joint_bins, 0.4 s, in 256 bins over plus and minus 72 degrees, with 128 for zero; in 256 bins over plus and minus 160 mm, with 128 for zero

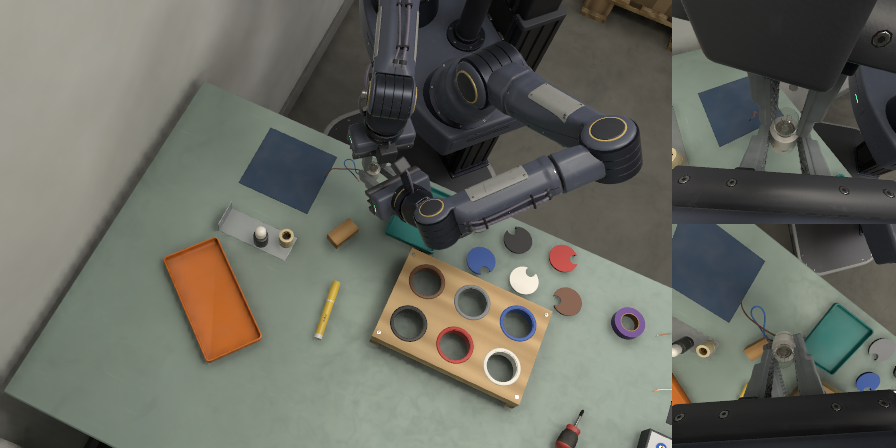R joints -62 68 -5 39 -6 90 159, 359 292 184, 0 0 -100, -99 15 0, 22. L joints 96 39 81 105 -4 73 -99, 358 295 146, 9 -82 -57, -99 -11 0, 29. Torso joints 491. Camera 782 841 1450, -22 -33 -92, -91 40 8

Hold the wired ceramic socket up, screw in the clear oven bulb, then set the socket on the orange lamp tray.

127 128 126 127 130 129 140 42 128 128 128 128 128 128 128 54 128
